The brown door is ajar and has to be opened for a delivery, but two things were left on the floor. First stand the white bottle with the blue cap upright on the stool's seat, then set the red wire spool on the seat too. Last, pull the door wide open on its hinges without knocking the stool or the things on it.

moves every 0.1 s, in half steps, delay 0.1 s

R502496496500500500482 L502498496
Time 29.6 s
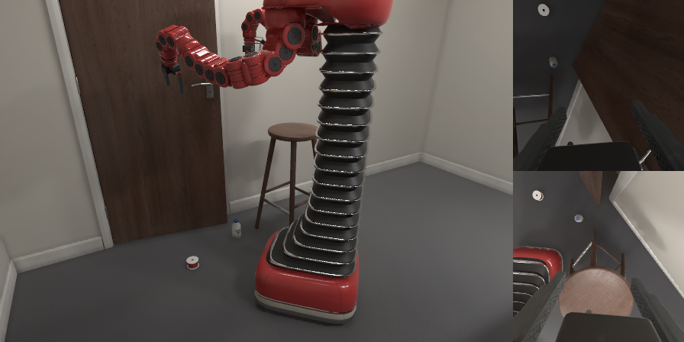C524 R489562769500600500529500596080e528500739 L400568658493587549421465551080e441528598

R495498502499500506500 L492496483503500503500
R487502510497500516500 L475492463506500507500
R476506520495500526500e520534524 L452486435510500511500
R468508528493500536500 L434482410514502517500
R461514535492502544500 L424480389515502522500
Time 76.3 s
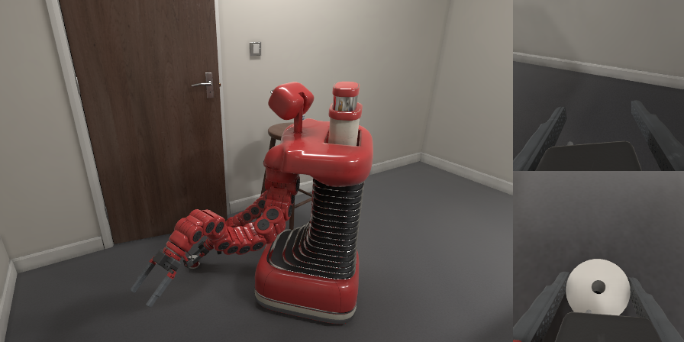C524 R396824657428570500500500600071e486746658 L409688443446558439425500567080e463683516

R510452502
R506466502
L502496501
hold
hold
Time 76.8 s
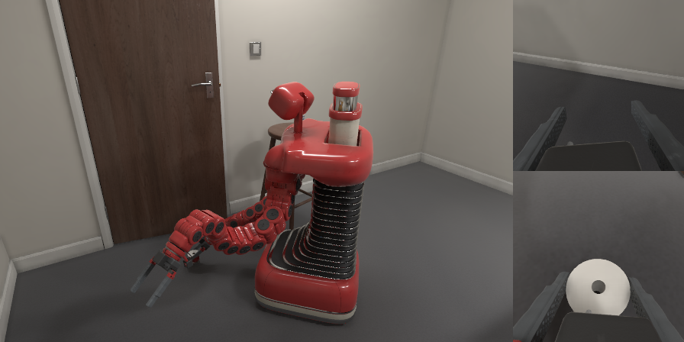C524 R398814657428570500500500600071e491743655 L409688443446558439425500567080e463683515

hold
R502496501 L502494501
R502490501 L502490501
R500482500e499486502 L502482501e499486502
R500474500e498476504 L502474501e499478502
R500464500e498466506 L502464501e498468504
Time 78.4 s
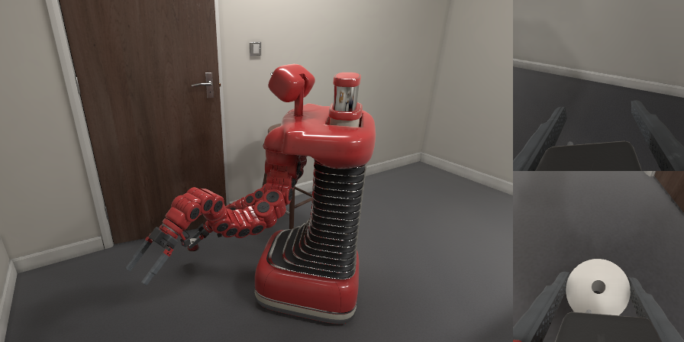C524 R398793657428570500499500600071e492721653 L410667443446558439425500566080e463661515

R502448501e500452500 L502448501e500452500
R502452501e500456500 L502452501e499456502
R502452501e499456502 L502452501e499456502
R500452500e499456502 L502452501e499458502
R500452500e499456502 L502450501e498456499
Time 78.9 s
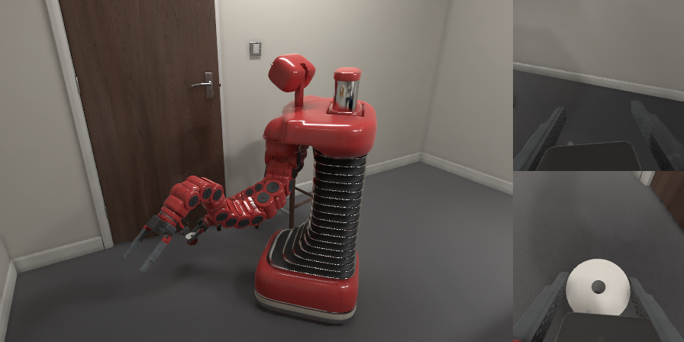C524 R398781657428570500499500600071e492711653 L409655443446558439425500567080e463650515

R500452500e499456502 L502450501e500454500
R502450501e500454500 L502450501e499454502
R502446501e500450500 L502448501e499450502
R502444501e499448502 L502446501e499450502
R502446501e500452500 L502448501e497452501
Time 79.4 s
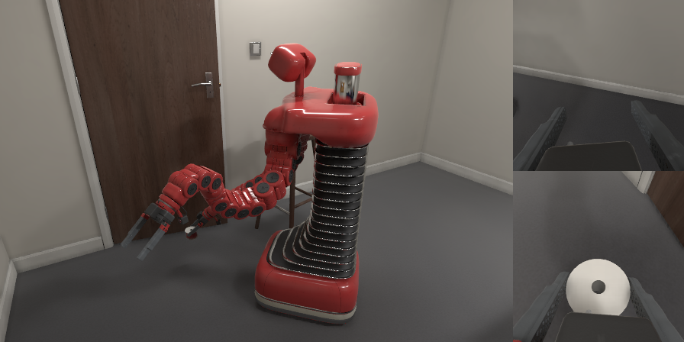C524 R398771657428570500499500600071e492700654 L409645443446558439425500567080e463640515

R502448501e499452502 L502448501e499452502
R500446500e500450500 L502444501e500450500
R502446501e499450502 L502446501e499450502
R502448501e499450502 L502448501e499452502
R501446503e499450502 L502446501e499450502
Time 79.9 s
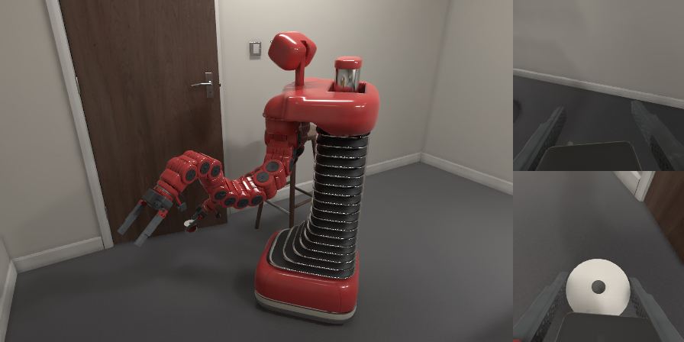C524 R398759657428570500499500600071e492689653 L409633443446558439425500567080e463628515

R500442500e499448502 L504442502e499446502
R502444501e500450500 L504444502e498448499
R502448501e499452502 L502448501e499452502
R502448501e499452502 L502448501e499452502
R502450501e498452504 L502450501e499454502
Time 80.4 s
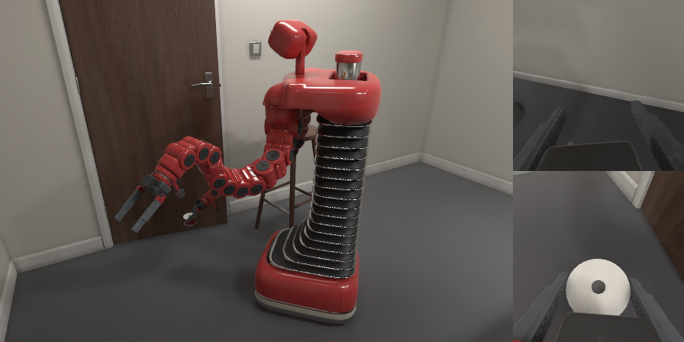C524 R398748657428570500500500600071e492677653 L409622443446558439425500567080e463617515

R502448501e500452500 L502448501e500454500
R502452501e500456500 L502452501e500456500
R500450500e500456500 L502450501e499454502
R501448498e499452502 L504448502e499452502
R502448501e500452500 L502448501e499452502
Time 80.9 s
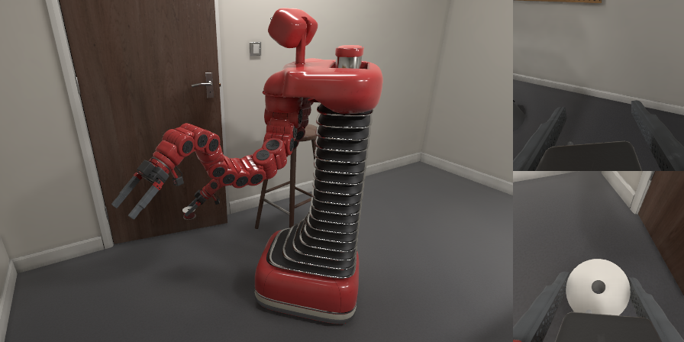C524 R398737657428570500499500600071e492667654 L409611443446558439425500566080e463606515

R501444503e499450502 L504446502e498450499
R502446501e499450502 L502448501e499452502
R501446503e499450502 L502448501e499452502
R502446501e499450502 L502446501e499450502
R502446501e498450504 L504446502e499448502
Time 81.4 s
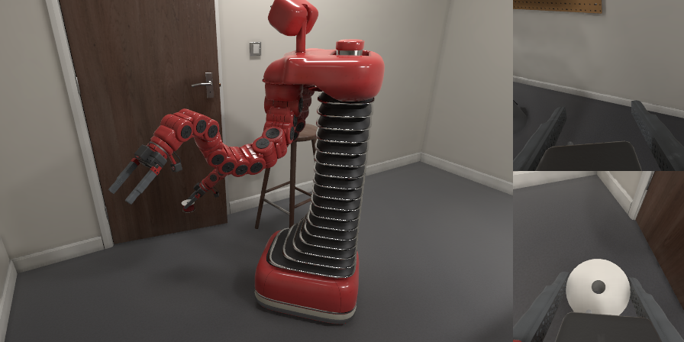C524 R398726657428570500500500600071e492655653 L409600443446558439425500567080e463595515

R502450501e498452504 L504450502e499454502
R502458501e498458506 L504456502e499460502
R502466501e496462509 L502464501e498466504
R502472501e497472507 L502472501e498476504
R502478501e498480504 L502482501e499484502
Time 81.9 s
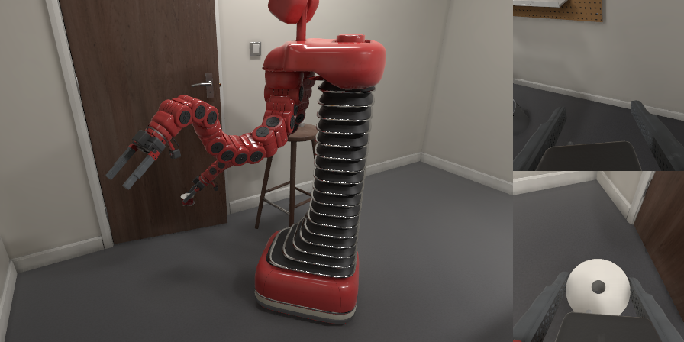C524 R398717657428570500500500600071e491645654 L409591443446558439425500566080e463585515

hold
hold
R500494500
hold
hold
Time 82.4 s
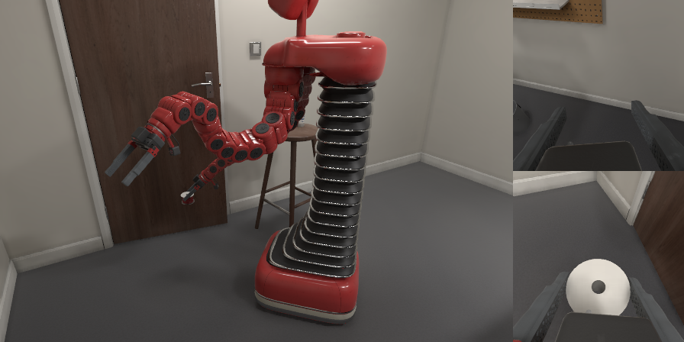C524 R398714657428570500500500600071e491643655 L409588442446558439425500567080e463583515

hold
hold
R502490501 L501488503
R502478501e500482500 L501478503e499482502
R502462501e499466502 L504464502e499468502
R502448501e500454500 L504450502e499454502
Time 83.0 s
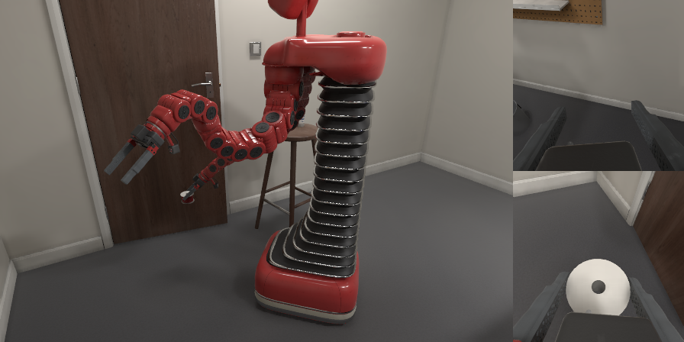C524 R398712657428570500500500600071e491642654 L409586443446558439425500567080e463582515

R504438502e502448496 L504438502e498446499
R504438502e502448494 L502436501e499444497
R502444501e502452496 L502444501e499450497
R502454501e499458502 L504452502e499456502
R502452501e499456502 L504452502e499456502
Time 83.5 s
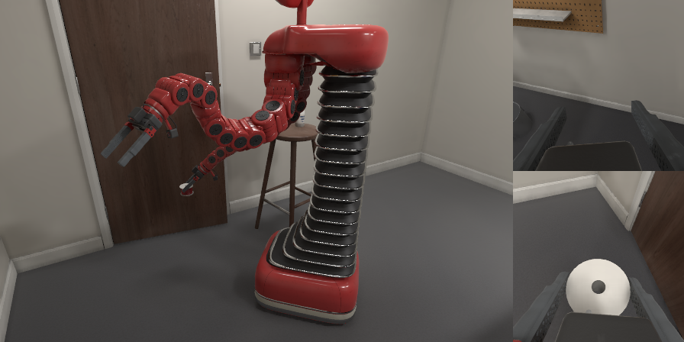C524 R398700657428570500500500600071e492631653 L409574443446558439425500567080e463571515

R504450502e499452502 L504448502e499452502
R504442502e500448500 L502442501e498446499
R502442501e500448500 L502444501e498448499
R502444501e499450502 L502446501e497450501
R502448501e498452504 L504448502e498452504
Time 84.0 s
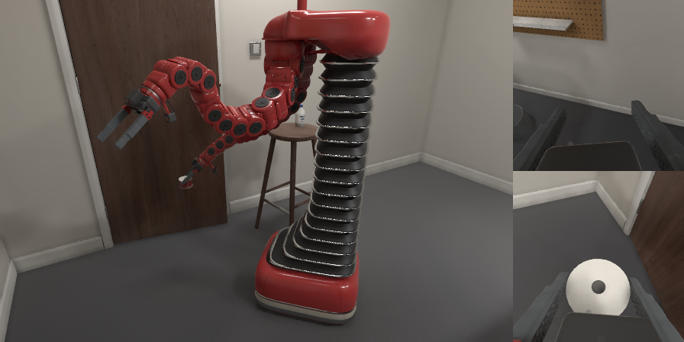C524 R398690657428570500500500600071e492620653 L409564443446558439425500567080e463560515

R502448501e499450502 L504446502e499450502
R504446502e499450502 L504446502e499448502
R504442502e499446502 L504442502e499446502
R503444503e498448504 L504446502e499448502
R501454503e497454507 L504454502e499456502
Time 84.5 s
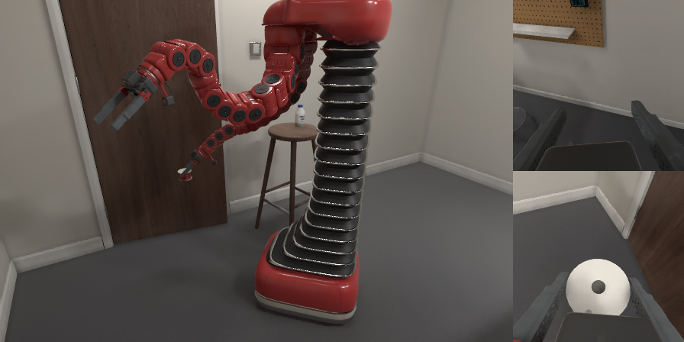C524 R398678657428569500500500600071e492608653 L409551443446558439425500567080e463548515

R502468501e495466511 L502468501e498470504
Le499482502
hold
hold
hold
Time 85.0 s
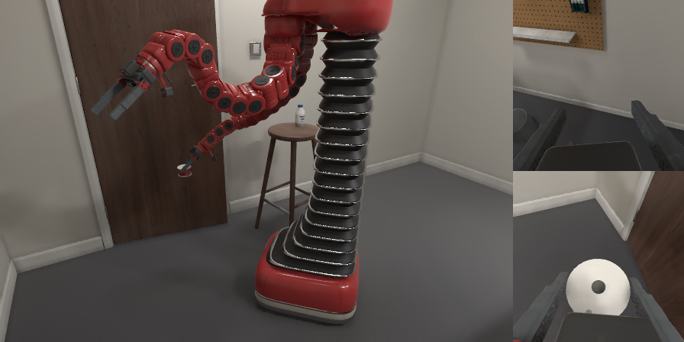C524 R398673657428570500500500600071e491601655 L409547443446558439425500567080e463542515

R506494502
R526498511500510500500
R551500524500520500500
R585506539500530500500
R612512558500536500500
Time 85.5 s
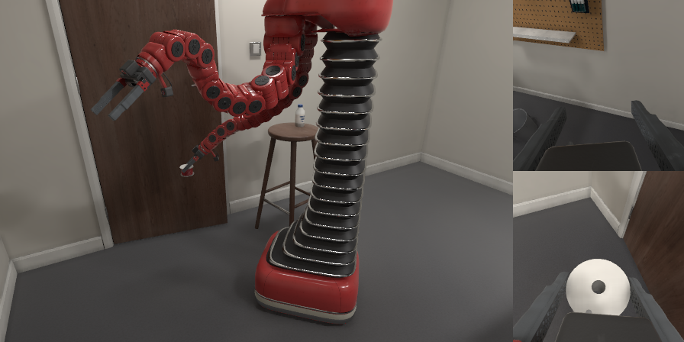C524 R403673660428570504506500600071e494602651 L409547443446558439425500567080e463542515

R633518571503538499500e591526426
R641520581503536499500
R643520588503530499500
R641518592502522501500 L503496503
R633504599504514502500
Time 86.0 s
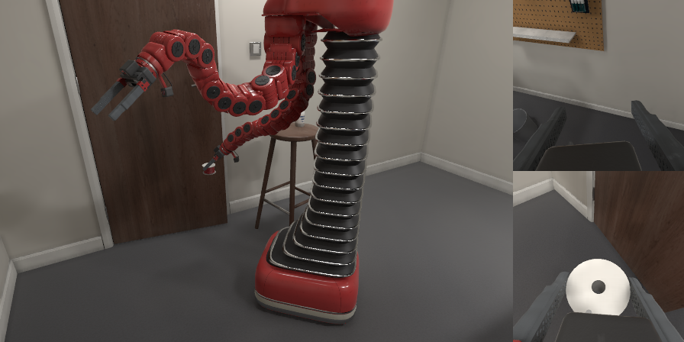C524 R432678676432570521530501595071e515608637 L409547443446558439425500567080e463541516

R628494602 L504496502
R618476606
R611462607502500501500e599514574
R602444607502498501500e590502578
R593430606502496501500
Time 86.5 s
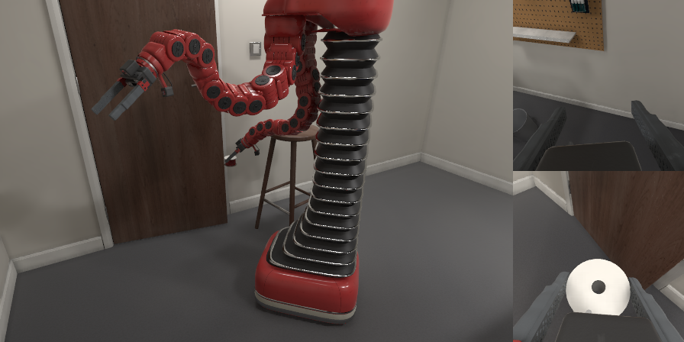C524 R459674699432570524534501594071e540616649 L409547443446558439425500567080e463541516

R586416603
R581404599500498500500
R579400593
R578394591
R578390591500502500500e530462561
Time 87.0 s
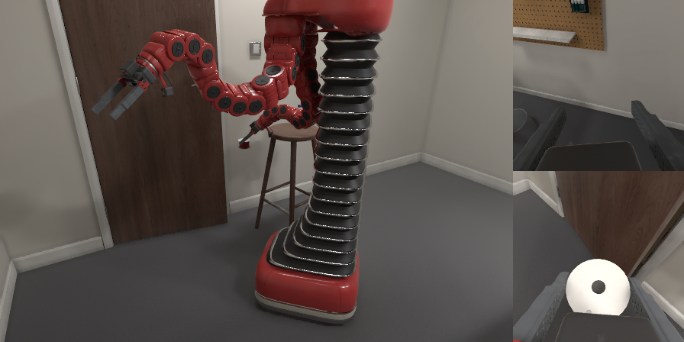C524 R478655721432570523532500595071e557611667 L409547443446558439425500567080e463542515

R581388590502504501500e522464560
R589394587502508501500
R598402582500510500500
R613418575500516500500
R626434566500520500500e564468528
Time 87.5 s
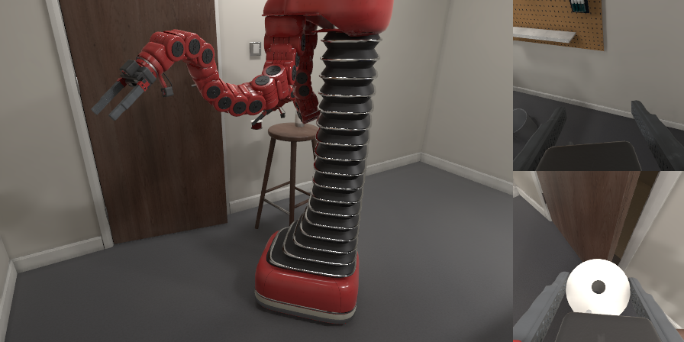C524 R497631740433570527538500593071e563603680 L409547443446558439425500567080e463542516

R641454552500526500500e576472500
R648476536500532500500e572480475
R648500521500536500500
R639520512500536500500
R616540509500532500500
